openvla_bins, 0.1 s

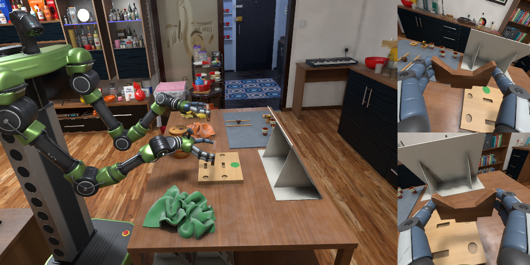R 60 76 1145, 97 23 -2, -14 49 -86, 105, tips 0 -60 146, 12 62 147, -12 62 147. L 40 -120 1347, 98 14 12, 7 32 -95, 105, tips 0 60 146, 12 -62 147, -12 -62 147. Base. Camera 1552, -6 -89 -44

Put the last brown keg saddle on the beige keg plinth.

136 128 144 124 126 124 183 128 128 128 128 128 128 128 128 128 128 128 128 128 128 128 183 128 128 128 128 128 128 128 128 128 128 128 128
